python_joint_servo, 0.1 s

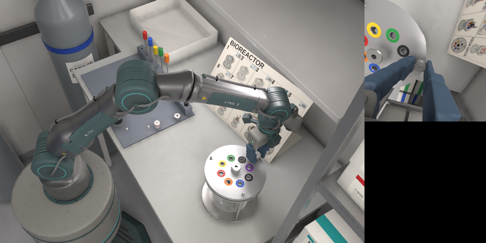R joints 53 38 72 0 70 58, 422 -519 206, 0 1 -100, 93 -37 0, 24. Torso joints 174. Base. Camera -247 -668 1223, 50 34 -80, 56 -83 0
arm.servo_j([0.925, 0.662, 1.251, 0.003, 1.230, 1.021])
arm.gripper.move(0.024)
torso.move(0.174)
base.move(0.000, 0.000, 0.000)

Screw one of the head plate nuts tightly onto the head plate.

arm.servo_j([0.927, 0.662, 1.250, 0.004, 1.231, 1.231])
arm.gripper.move(0.014)
